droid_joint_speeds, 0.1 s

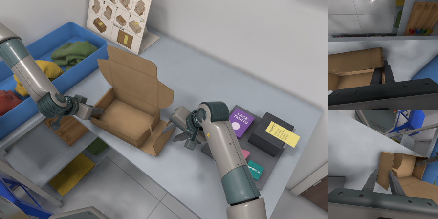R joints 75 52 -67 102 -76 80 -135, 597 -206 81, -2 51 -86, -4 86 51, 40. L joints 111 26 -127 136 -131 73 -58, 558 131 32, 58 3 -82, -4 100 0, 9. Torso joints 567. Base. Camera 230 -439 828, 49 34 -81, 54 -84 -3

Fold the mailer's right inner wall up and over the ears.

[-0.21, -0.09, 0.14, 0.00, 0.23, -0.33, -0.06, 0.45, 0.00, 0.01, 0.00, 0.00, -0.01, 0.00, 0.00, 1.00, 0.001, 0.000, 0.000, 0.00]
